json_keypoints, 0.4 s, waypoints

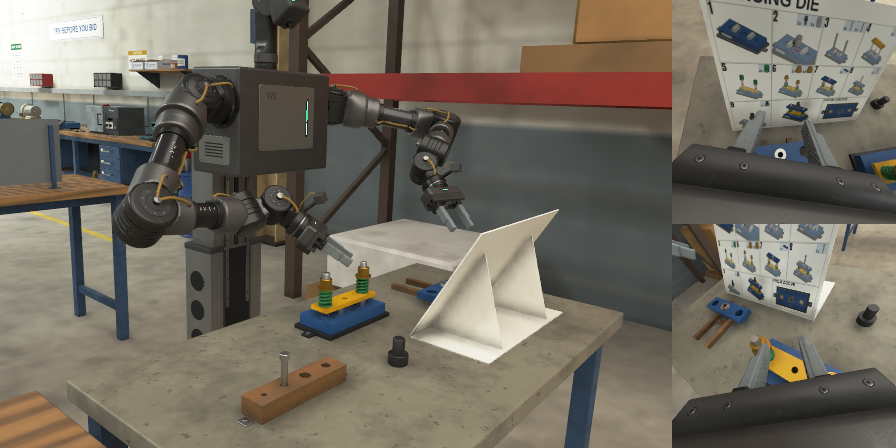R 428 -112 156, 67 49 -56, 59 -81 0, 40. L 549 226 203, 73 -26 -63, -34 -94 0, 52. Camera 1187 -1156 506, -59 78 -21, 79 61 4
{"right": {"points": [347.7, -169.8, 223.3, 410.5, -87.2, 156.0, 445.7, -135.8, 156.0]}, "left": {"points": [461.8, 256.9, 278.8, 537.0, 191.7, 202.7, 561.5, 259.3, 203.0]}}

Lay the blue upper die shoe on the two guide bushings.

{"right": {"points": [440.4, -249.9, 249.3, 530.5, -200.5, 180.5, 542.8, -259.2, 180.5]}, "left": {"points": [452.5, 289.1, 188.1, 490.0, 204.2, 104.1, 539.7, 256.3, 104.4]}}
